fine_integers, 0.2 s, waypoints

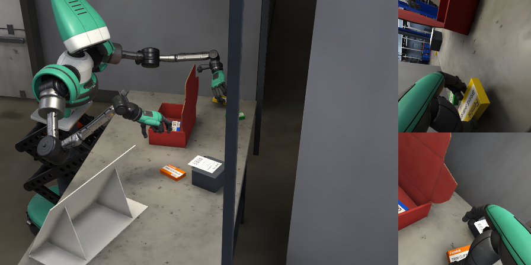R 542 -273 951, 9 25 -96, 89 41 19, 78, tips 14 0 124, 23 94 126, 7 93 125, -10 40 66, -21 39 60. L 702 330 819, 53 -7 -85, 11 99 -2, 45, tips 15 -17 124, 24 -78 126, 6 -76 125, -10 -41 57, -21 -40 52. Base. Camera 1138 -2026 2071, -20 83 -52, 97 23 0
54208,-27271,95150,-16246,-25982,-4015,7821,1440,8,12444,2315,9356,12551,674,9301,12511,-959,4021,6589,-2132,3869,5971,70197,32957,81879,1371,25797,-647,4520,1489,-1655,12425,2407,-7800,12555,594,-7552,12476,-967,-4108,5686,-2146,-4028,5168,0,0,0

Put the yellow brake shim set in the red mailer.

54108,-27323,95212,-16249,-25985,-4030,7959,1449,-39,12444,2313,9371,12549,676,9284,12511,-962,4025,6514,-2113,3864,5974,69661,32662,87747,1390,25793,-613,3020,1590,-3356,12175,2304,-6851,12455,594,-7000,12375,-987,-4038,5765,-2125,-4066,5133,0,-7,-1
